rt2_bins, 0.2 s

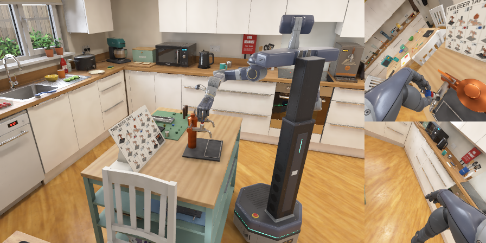R 330 -405 256, 0 0 -100, 100 0 0, 96, tips 15 -12 123, 21 106 124, 4 106 125, -13 107 122, -28 104 102. L 52 589 258, -2 1 -100, 59 -81 -1, 13, tips 15 -29 125, 24 -56 126, 6 -57 126, -10 -43 56, -22 -42 51. Base. Camera -1194 1183 877, 85 -32 -42, -35 -94 0

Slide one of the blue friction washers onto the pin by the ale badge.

0 128 128 128 128 128 128 0 128 128 128 128 128 128 128 128 128 128 128 128 128 128 128 128 128 123 128 128 128 255 128 128 128 128 128 128 128 128 128 128 128 128 128 128 128 128 128 128
